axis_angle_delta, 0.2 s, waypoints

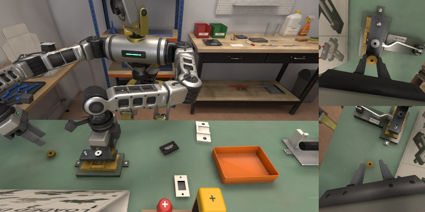R 532 -209 969, -18 34 -92, 71 69 12, 42. L 517 35 941, 0 0 -100, -99 -15 0, 28. Base. Camera 811 259 1384, -78 -15 -60, -19 98 0

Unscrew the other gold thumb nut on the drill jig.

right position: 0.0 0.0 0.0
left position: 0.0 0.0 0.0; rotation: 0.00 0.00 1.00 26.8; gripper: 1.8
